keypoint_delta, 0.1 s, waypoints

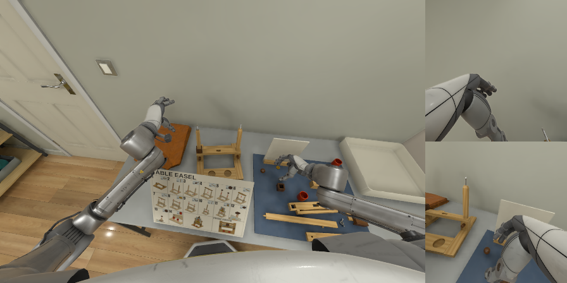R 316 667 353, -42 91 5, 13 1 99, 64, tips 12 10 134, 25 91 136, 7 91 135, -11 43 71. L -174 462 507, 30 72 63, 14 62 -77, 104, tips 9 10 133, 25 -112 135, 6 -113 135, -11 -113 131. Base. Camera 825, 0 78 62, 100 0 0

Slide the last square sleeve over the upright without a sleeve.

R551561471499500507500500498t500500500i500500500m500500500r500500499 L500500500500500499500501500m500500500 B500500499
